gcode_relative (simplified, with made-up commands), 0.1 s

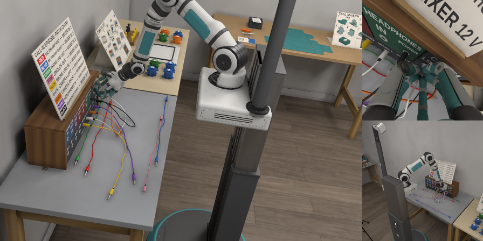R 640 -208 149, 72 0 -70, -21 -95 -22, 14, tips 0 -15 145, 13 -5 145, 7 11 145, -9 13 146, -15 -6 146. Camera 221 1493 1169, 0 -84 -55, -99 -8 13

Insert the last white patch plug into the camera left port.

G91 G1 X-0.2 Y-0.2 Z0.0 A0.0 B0.0 C0.0 S39.1
M100 (thumb) 0.0 -4.1 0.1
M100 (ring) -2.1 1.9 0.0
M100 (little) -1.6 -0.3 0.1
